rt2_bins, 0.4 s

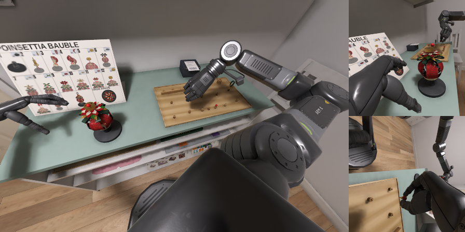R 320 -380 933, 45 11 -89, -27 96 -2, 2, tips 15 34 125, 16 58 126, 6 44 70, -10 41 63, -22 40 57. L 562 81 930, -39 -54 -74, -32 84 -44, 96, tips 15 12 123, 21 -106 124, 4 -106 125, -13 -107 122, -28 -104 102. Base. Head -43 49. Camera 101 -55 1303, 40 -44 -80, -67 -74 7

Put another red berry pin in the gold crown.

0 158 189 158 126 126 147 255 128 128 128 128 128 128 128 128 128 128 128 128 128 128 128 128 128 128 128 128 128 0 128 128 128 128 128 128 128 128 128 128 128 128 128 128 128 128 128 128 128 128
